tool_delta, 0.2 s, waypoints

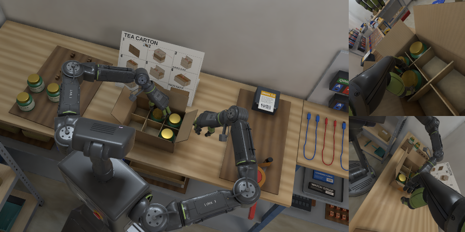R 214 1336 734, 0 100 0, -92 0 39, 18, tips 15 30 125, 21 63 125, 4 63 125, -12 64 121, -28 66 109. L 25 1485 918, 0 100 0, -87 0 50, 47, tips 15 -14 124, 23 -76 125, 6 -78 125, -10 -43 56, -22 -41 51. Base. Camera 1582, 6 85 52, 100 -7 0

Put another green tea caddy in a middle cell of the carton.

R499500500500500500500t500500500i500500500m500500500r500500500l500501500 L500501499499500500485t500490499i500504500m500504499r500501500l501500501 B500500500
